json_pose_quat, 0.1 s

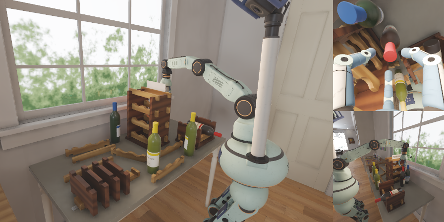R 607 -297 320, 1 2 -100, -97 -26 -2, 58, tips 0 -37 147, 32 18 146, -32 19 147. Base. Camera -13 1009 663, 40 -87 -30, -90 -43 7
{"arm": {"position": [0.607, -0.297, 0.320], "rotation": [0.010, -0.793, 0.609, 0.001], "gripper": 0.058, "thumb": [0.000, -0.037, 0.147], "index": [0.032, 0.018, 0.146], "middle": [-0.032, 0.019, 0.147]}, "base": [0.000, 0.000, 0.000]}

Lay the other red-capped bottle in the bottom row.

{"arm": {"position": [0.607, -0.298, 0.316], "rotation": [0.007, -0.793, 0.609, 0.002], "gripper": 0.056, "thumb": [0.000, -0.034, 0.147], "index": [0.030, 0.017, 0.146], "middle": [-0.030, 0.017, 0.147]}}
